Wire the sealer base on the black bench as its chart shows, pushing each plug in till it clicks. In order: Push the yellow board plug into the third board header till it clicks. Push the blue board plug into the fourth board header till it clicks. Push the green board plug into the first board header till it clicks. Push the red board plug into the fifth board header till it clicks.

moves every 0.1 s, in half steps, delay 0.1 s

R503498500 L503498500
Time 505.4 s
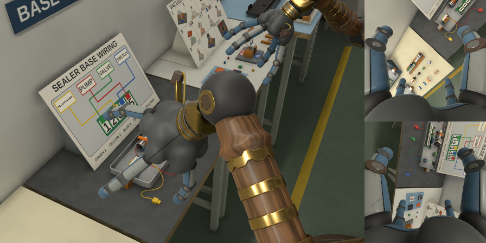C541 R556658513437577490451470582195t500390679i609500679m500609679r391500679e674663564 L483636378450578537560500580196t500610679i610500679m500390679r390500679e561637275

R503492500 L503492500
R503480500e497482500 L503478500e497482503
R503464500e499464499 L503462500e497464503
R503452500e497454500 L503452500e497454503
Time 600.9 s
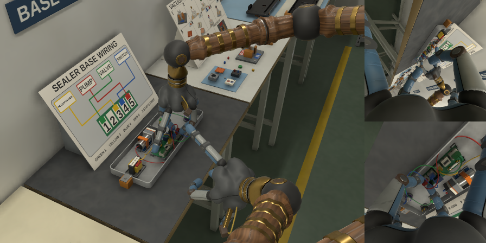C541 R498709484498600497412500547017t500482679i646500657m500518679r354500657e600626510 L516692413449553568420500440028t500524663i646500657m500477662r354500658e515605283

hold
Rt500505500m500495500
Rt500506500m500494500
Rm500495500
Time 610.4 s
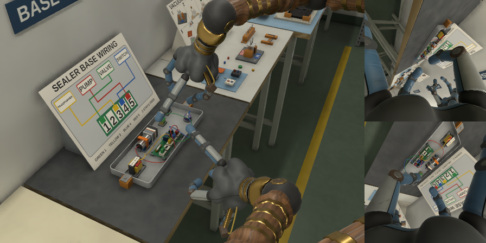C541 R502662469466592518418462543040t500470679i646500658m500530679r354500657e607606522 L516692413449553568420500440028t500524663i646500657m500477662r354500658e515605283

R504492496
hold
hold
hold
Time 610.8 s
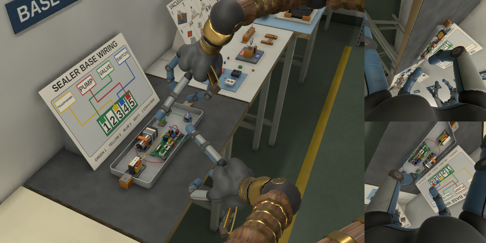C541 R503659467462591520420458542040t500470679i646500658m500530679r354500657e607606522 L516692413449553568420500440028t500524663i646500657m500477662r354500658e515605283

hold
hold
R503498500
hold
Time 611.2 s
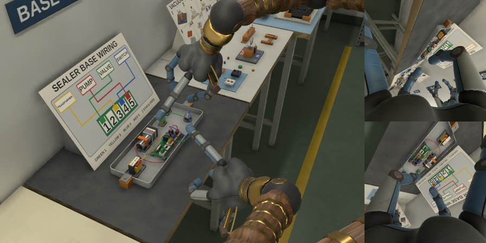C541 R503659467462591520420458542040t500470679i646500658m500530679r354500657e607606522 L516692413449553568420500440028t500524663i646500657m500477662r354500658e515605283

hold
hold
hold
hold
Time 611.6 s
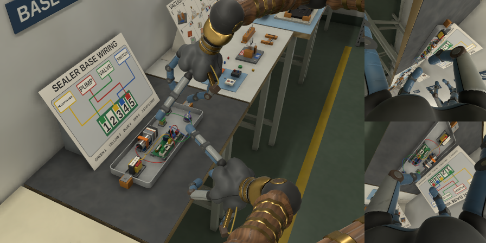C541 R503659467463591520420458542040t500470679i646500658m500530679r354500657e607606522 L516692413449553568420500440028t500524663i646500657m500477662r354500658e515605283

done
